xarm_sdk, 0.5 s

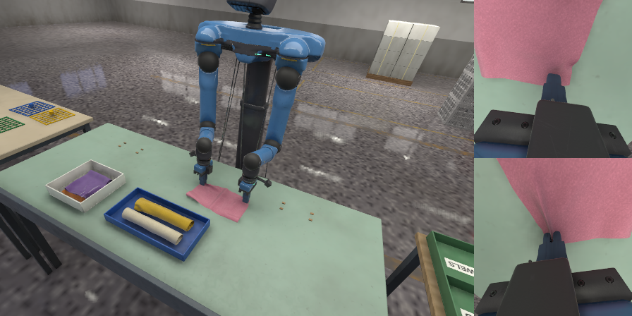R 420 -42 14, 5 -1 -100, 99 -11 5, 3. L 437 207 26, 5 0 -100, -100 5 -5, 0. Base. Camera 1186 443 824, -76 -30 -58, -42 90 8
right.set_servo_cartesian([420.5, -42.1, 14.4, 177.0, 0.0, 83.8])
right.set_gripper_position(28)
left.set_servo_cartesian([436.8, 207.1, 25.7, -177.3, 0.0, -92.7])
left.set_gripper_position(0)
base.move(0.0, 0.0, 0.0)

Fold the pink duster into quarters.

right.set_servo_cartesian([420.3, -42.4, 12.1, 177.1, 0.0, 83.7])
right.set_gripper_position(54)
left.set_servo_cartesian([432.0, 203.5, 39.5, -177.6, -0.9, -78.0])
left.set_gripper_position(145)
base.move(0.0, 0.1, 0.0)
